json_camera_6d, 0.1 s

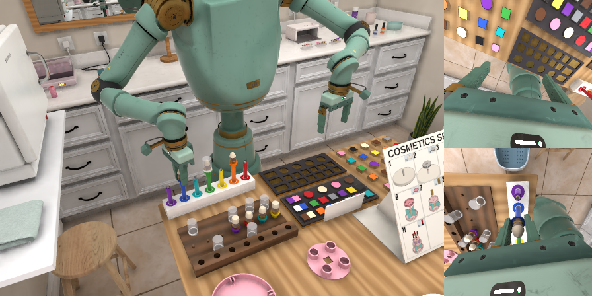R -124 93 941, 6 84 55, -59 -41 70, 27. L 383 -83 1064, 5 83 56, -83 35 -44, 110. Base. Camera 713, -6 -83 -55
{"right": {"position": [-0.124, 0.093, 0.941], "rotation": [-0.808, 0.361, -0.467, -0.587, -0.415, 0.695], "gripper": 0.027}, "left": {"position": [0.383, -0.083, 1.064], "rotation": [0.559, 0.437, -0.705, -0.827, 0.347, -0.442], "gripper": 0.110}, "base": [0.000, 0.000, 0.000]}

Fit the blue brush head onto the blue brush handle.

{"right": {"position": [-0.124, 0.096, 0.945], "rotation": [-0.808, 0.364, -0.464, -0.587, -0.419, 0.693], "gripper": 0.000}, "left": {"position": [0.383, -0.082, 1.063], "rotation": [0.559, 0.437, -0.704, -0.827, 0.348, -0.441], "gripper": 0.110}, "base": [0.000, 0.000, 0.000]}
